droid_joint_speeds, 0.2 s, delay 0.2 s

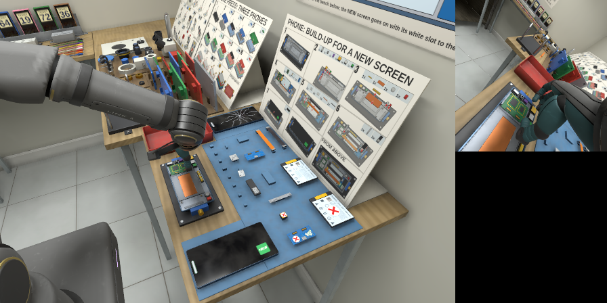R joints 96 -40 115 115 88 64 -115, 373 283 38, 0 0 -100, 5 100 0, 23, tips 13 15 91, 13 64 91, 5 36 62. Torso joints 477. Base. Camera 302 -228 508, 26 70 -66, 92 -38 -5

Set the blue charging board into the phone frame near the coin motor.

[0.97, -0.63, 0.22, -1.27, 0.02, 0.41, 0.31, 0.76, 0.005, 0.002, -0.002, 0.001, -0.005, 0.000, 0.000, 0.000, 0.000, 0.000, 0.000, 0.000, 0.00]
